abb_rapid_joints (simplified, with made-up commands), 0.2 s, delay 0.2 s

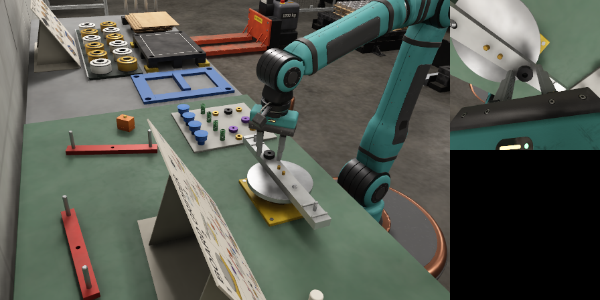R joints -10 -14 120 0 74 140, 498 75 89, 0 0 -100, 76 -65 0, 42. Base. Camera 941 796 632, -34 -77 -54, -92 38 4
MoveAbsJ [-9.8,-13.8,119.7,-0.3,74.1,140.1], v10, fine, tool0;
g_MoveTo 41.8;
Set_base [0.0,0.0,0.0];

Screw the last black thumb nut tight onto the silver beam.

MoveAbsJ [-6.1,-15.3,116.8,-0.2,78.4,128.0], v150, fine, tool0;
